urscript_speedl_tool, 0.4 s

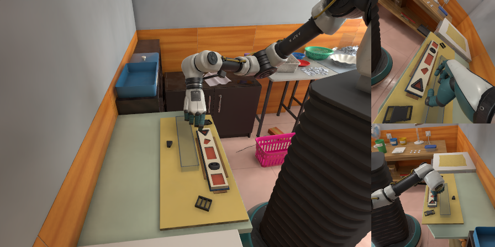R 42 455 619, 0 100 0, 3 0 -100, 25, tips 17 19 106, 16 75 108, 6 44 72, -10 40 64, -21 40 57. Base. Camera 1371, -1 58 81, 100 2 0

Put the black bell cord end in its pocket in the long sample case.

speedl(in_tool([-0.050, 0.019, -0.007, -0.01, 0.00, 0.04]), a=5)
rq_move(189)
set_thumb([0.000, 0.000, 0.000])
set_index([0.000, 0.000, 0.000])
set_middle([0.000, 0.000, 0.003])
set_ring([0.000, 0.001, 0.004])
set_little([-0.001, 0.000, 0.004])
set_base([0.000, 0.000, 0.000])
